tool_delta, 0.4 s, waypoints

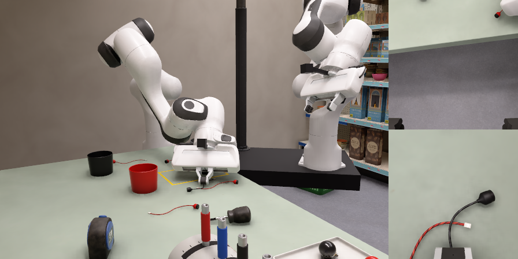R 17 358 972, -14 67 -73, -98 0 19, 0. L 345 159 982, -51 78 -37, -36 19 91, 80. Camera 1223, -1 21 98, 100 3 0

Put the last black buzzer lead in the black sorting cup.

R606536455499499502500 L500500500
